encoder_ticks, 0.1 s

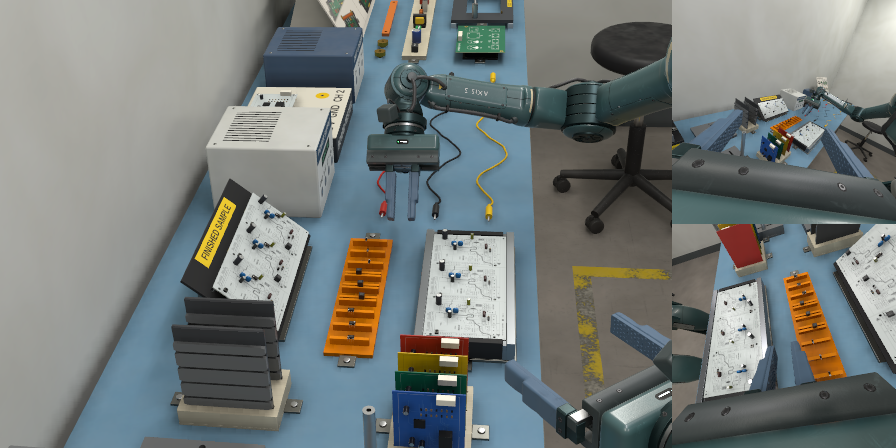R joints 33 43 -17 80 -87 93 -72, 496 -270 91, 4 73 -68, 100 -7 -2, 21. L joints -3 33 52 124 -61 87 -37, 335 329 320, 55 -83 -7, -83 -55 0, 110. Torso joints 382. Base. Camera 467 989 881, 9 -84 -54, -100 -7 -5
2427,2536,1851,2956,1058,3109,1225,21,2009,2428,2644,3455,1353,3041,1627,110,382,0,0,2048

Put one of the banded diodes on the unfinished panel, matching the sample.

2428,2524,1853,2946,1030,3108,1217,21,2009,2429,2644,3455,1353,3041,1628,110,381,0,0,2048
